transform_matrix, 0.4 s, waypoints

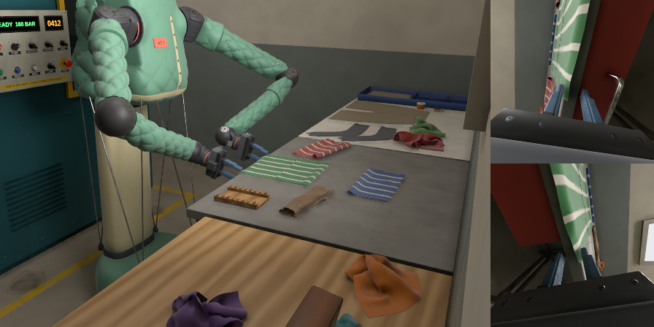R 580 -128 791, 96 6 -27, 27 2 96, 33. L 564 110 791, 96 -4 -28, -28 1 -96, 33. Base. Camera 1434 -1548 1393, -47 82 -32, 86 51 2
right matrix: -0.066 0.274 0.959 0.580 0.998 0.019 0.063 -0.128 -0.001 0.962 -0.275 0.791; gripper: 0.033
left matrix: -0.037 -0.279 0.960 0.564 -0.999 0.012 -0.035 0.110 -0.002 -0.960 -0.279 0.791; gripper: 0.033
base: 0.000 0.000 0.000

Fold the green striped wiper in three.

right matrix: -0.066 0.274 0.959 0.582 0.998 0.019 0.063 -0.128 -0.001 0.962 -0.275 0.799; gripper: 0.013
left matrix: -0.037 -0.279 0.960 0.566 -0.999 0.012 -0.035 0.110 -0.002 -0.960 -0.279 0.798; gripper: 0.011
